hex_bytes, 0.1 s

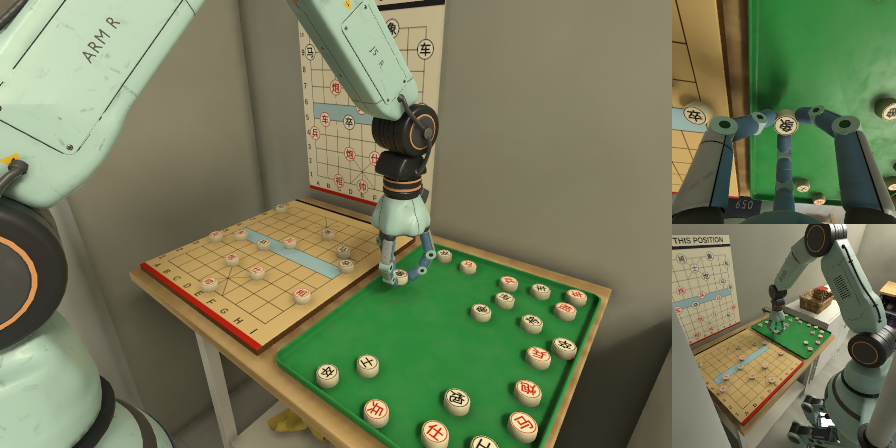R 95 368 567, -1 100 0, 45 0 -89, 26, tips 0 -19 146, 20 11 146, -17 10 146. Base. Camera 413, -2 43 90, 100 4 0

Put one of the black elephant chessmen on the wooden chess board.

80F7D57D77FF7FF756ECB800800800800800800800800800800800800
